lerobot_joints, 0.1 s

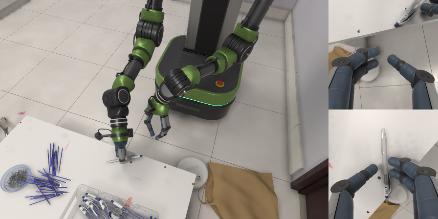R joints -1 23 65 35 -40 128, 724 -162 295, 29 6 -96, -80 -53 -27, 18, tips 0 -18 146, 12 17 146, -12 17 146. L joints -30 16 83 19 -69 91, 603 -64 332, 54 12 -84, -22 -94 -27, 14, tips 0 16 146, 12 -15 146, -12 -15 146. Torso joints 130. Camera 1013 84 1054, -59 -17 -79, -32 95 3
{"right_j1.pos": -1.0, "right_j2.pos": 22.9, "right_j3.pos": 65.0, "right_j4.pos": 35.3, "right_j5.pos": -40.1, "right_j6.pos": 128.4, "right_grip.pos": 14, "right_thumb_x.pos": 0.0, "right_thumb_y.pos": -18.1, "right_thumb_z.pos": 145.7, "right_index_x.pos": 11.5, "right_index_y.pos": 16.7, "right_index_z.pos": 146.2, "right_middle_x.pos": -11.5, "right_middle_y.pos": 16.7, "right_middle_z.pos": 146.2, "left_j1.pos": -30.4, "left_j2.pos": 16.0, "left_j3.pos": 83.1, "left_j4.pos": 19.1, "left_j5.pos": -68.7, "left_j6.pos": 90.7, "left_grip.pos": 11, "left_thumb_x.pos": 0.0, "left_thumb_y.pos": 16.1, "left_thumb_z.pos": 145.5, "left_index_x.pos": 11.5, "left_index_y.pos": -15.0, "left_index_z.pos": 146.2, "left_middle_x.pos": -11.5, "left_middle_y.pos": -15.0, "left_middle_z.pos": 146.2, "t1.pos": 129.7}

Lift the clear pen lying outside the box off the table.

{"right_j1.pos": -1.0, "right_j2.pos": 23.0, "right_j3.pos": 64.1, "right_j4.pos": 35.9, "right_j5.pos": -39.4, "right_j6.pos": 127.6, "right_grip.pos": 15, "right_thumb_x.pos": 0.0, "right_thumb_y.pos": -18.5, "right_thumb_z.pos": 145.8, "right_index_x.pos": 11.5, "right_index_y.pos": 17.2, "right_index_z.pos": 146.4, "right_middle_x.pos": -11.5, "right_middle_y.pos": 17.2, "right_middle_z.pos": 146.4, "left_j1.pos": -30.4, "left_j2.pos": 16.0, "left_j3.pos": 83.1, "left_j4.pos": 19.2, "left_j5.pos": -68.6, "left_j6.pos": 90.7, "left_grip.pos": 12, "left_thumb_x.pos": 0.0, "left_thumb_y.pos": 16.4, "left_thumb_z.pos": 145.6, "left_index_x.pos": 11.5, "left_index_y.pos": -15.4, "left_index_z.pos": 146.4, "left_middle_x.pos": -11.5, "left_middle_y.pos": -15.4, "left_middle_z.pos": 146.4, "t1.pos": 129.7}
